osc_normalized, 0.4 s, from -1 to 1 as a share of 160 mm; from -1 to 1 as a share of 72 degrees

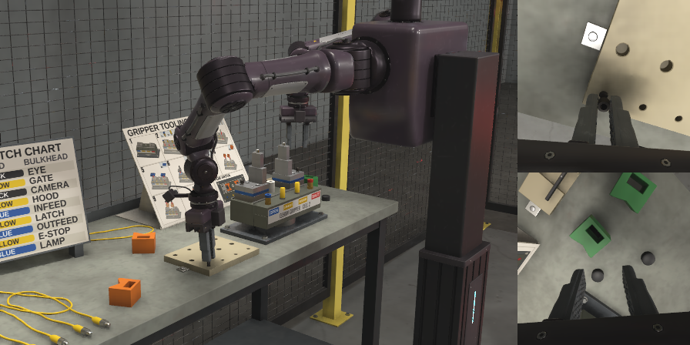R 551 -290 161, 0 0 -100, -70 -71 0, 38. L 346 364 32, -8 -3 -100, 26 -97 1, 12. Base. Camera -726 1569 657, 59 -77 -25, -79 -61 1

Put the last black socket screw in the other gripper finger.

[-0.134, 0.261, 0.047, 0.005, 0.013, 0.074, 0.63, 0.024, -0.070, 0.274, 0.008, -0.004, 0.095, 1.00, 0.000, 0.000, 0.000]
